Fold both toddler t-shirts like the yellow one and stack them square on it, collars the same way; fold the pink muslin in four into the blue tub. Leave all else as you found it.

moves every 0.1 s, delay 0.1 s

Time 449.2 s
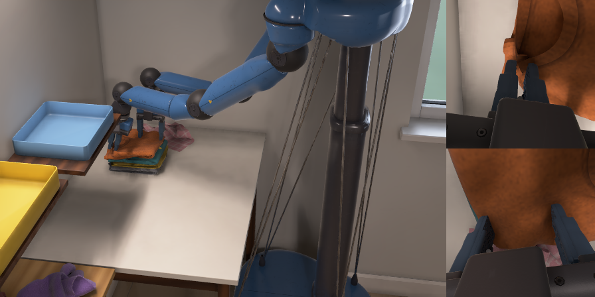C531 R439792755495600494401496515068e521743759 L407790734476597507596525486012e490723688

L501484500
L501481500
L501483500
L501486500
L501492500
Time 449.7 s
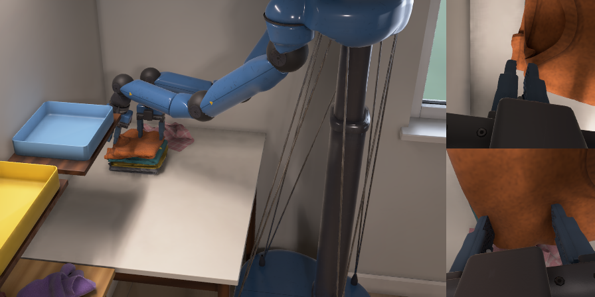C531 R439792755496600494401496515068e521743759 L407781734475597507596526486012e491724688

hold
hold
hold
L509499498500500499507
L520499497500500498520
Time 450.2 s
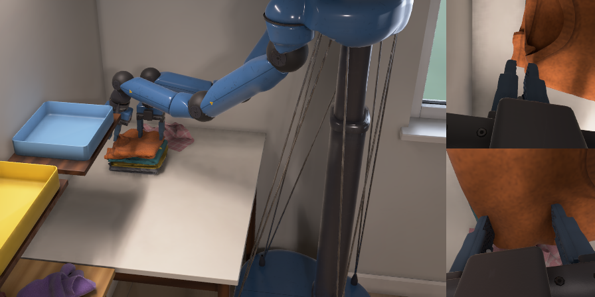C531 R439792755496600494401496515068e521743759 L408780733475597507596525486012e491724688

L529499496499500497500
R500499500 L533499495499500497527
L533499495499500496500
L530500495499500495513
L525500496500500496500
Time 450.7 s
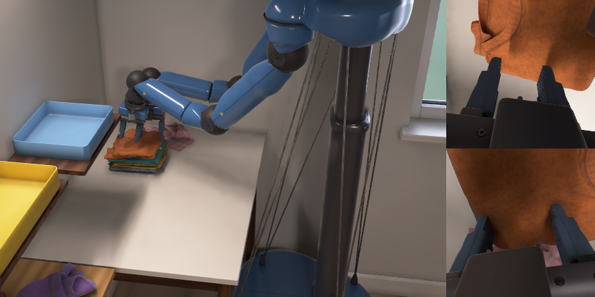C531 R439791755496600494401496515068e521743759 L424779731481598506597520486051e500734684

R500500500499500500500 L520500497500500496511
R500500500 L514500498499500495500
L509502499499500495500
R500501500 L504507500499500496500
R500502500 L502513500499500496500
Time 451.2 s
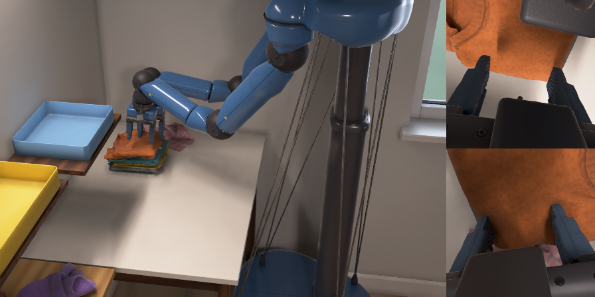C531 R439791755496600493401497515068e520743759 L433780730489599505598512485068e504737683

R500504500 L501520499499500496500
R500505500 L501525499500500496500
R500505500 L501524500500500497500
R500504500 L501519500500500498500
L501510500
